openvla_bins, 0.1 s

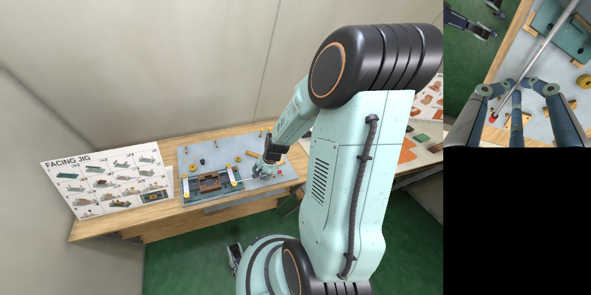R 199 138 740, -1 61 79, -25 -77 59, 13, tips 0 -13 148, 14 7 147, -14 7 147. Base. Camera 734, 0 -61 -79

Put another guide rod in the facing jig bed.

120 130 127 128 128 128 0 128 128 128 128 128 128 128 128 128 128 128 128
